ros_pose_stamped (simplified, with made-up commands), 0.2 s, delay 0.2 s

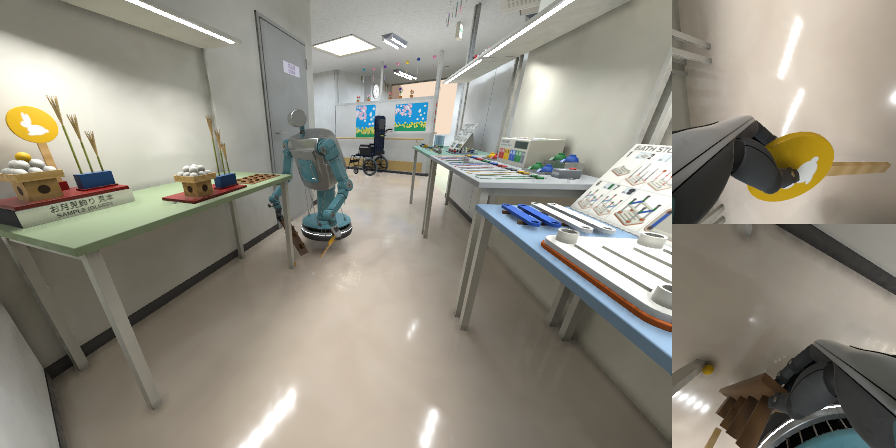R 361 -138 292, -11 84 -53, -8 -54 -84, 7, tips 15 32 125, 22 53 125, 4 55 125. L 250 367 269, -39 -53 -75, 11 -84 54, 4, tips 15 -35 124, 21 -54 126, 5 -54 125. Base. Camera 1412 1564 1036, -65 -67 -37, -71 70 -1
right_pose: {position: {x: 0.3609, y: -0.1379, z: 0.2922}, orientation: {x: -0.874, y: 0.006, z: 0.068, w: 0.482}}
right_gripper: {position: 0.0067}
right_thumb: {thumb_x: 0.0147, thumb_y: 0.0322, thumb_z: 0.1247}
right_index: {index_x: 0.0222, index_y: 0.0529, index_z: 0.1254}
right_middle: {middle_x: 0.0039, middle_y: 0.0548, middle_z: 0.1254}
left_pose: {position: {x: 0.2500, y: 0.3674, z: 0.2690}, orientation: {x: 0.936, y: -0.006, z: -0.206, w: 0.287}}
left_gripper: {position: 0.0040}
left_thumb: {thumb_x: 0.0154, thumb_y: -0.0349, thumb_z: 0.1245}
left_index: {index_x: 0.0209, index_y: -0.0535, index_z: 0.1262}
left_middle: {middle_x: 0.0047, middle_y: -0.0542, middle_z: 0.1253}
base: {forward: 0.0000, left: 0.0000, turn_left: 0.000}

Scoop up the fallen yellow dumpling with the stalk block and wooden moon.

right_pose: {position: {x: 0.3749, y: -0.1456, z: 0.2845}, orientation: {x: -0.857, y: -0.073, z: 0.110, w: 0.498}}
right_gripper: {position: 0.0000}
right_thumb: {thumb_x: 0.0195, thumb_y: 0.0680, thumb_z: 0.1077}
right_index: {index_x: 0.0191, index_y: 0.0338, index_z: 0.1165}
right_middle: {middle_x: 0.0044, middle_y: 0.0458, middle_z: 0.1214}
left_pose: {position: {x: 0.2355, y: 0.3655, z: 0.2578}, orientation: {x: 0.912, y: 0.082, z: -0.197, w: 0.351}}
left_gripper: {position: 0.0000}
left_thumb: {thumb_x: 0.0159, thumb_y: -0.0499, thumb_z: 0.1195}
left_index: {index_x: 0.0201, index_y: -0.0435, index_z: 0.1224}
left_middle: {middle_x: 0.0040, middle_y: -0.0490, middle_z: 0.1229}
base: {forward: 0.0000, left: -0.0001, turn_left: 0.000}
